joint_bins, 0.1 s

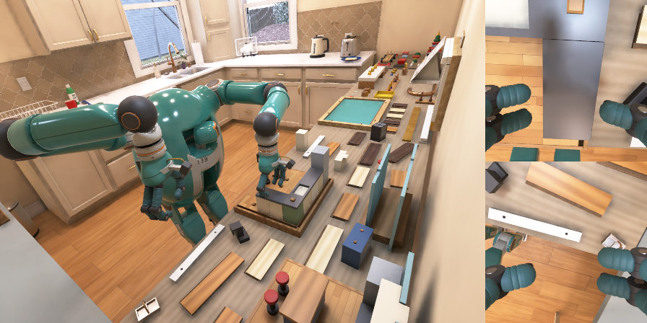R joints 125 96 -100 106 -66 94 -77, 396 -375 264, 0 1 -100, 35 -94 -1, 47, tips 0 -32 130, 12 32 131, -12 32 131. L joints 102 22 -74 73 -87 91 -18, 477 -61 123, 0 0 -100, 0 -100 0, 53, tips 0 35 133, 12 -35 135, -12 -35 135. Torso joints 479. Base. Camera 841 -621 639, -55 66 -51, 81 58 -13

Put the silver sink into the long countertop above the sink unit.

119 137 127 130 122 121 94 83 128 130 127 128 126 127 128 126 127 131 138 132 136 133 134 128 108 128 128 128 128 128 128 128 128 128 128 128 128 128
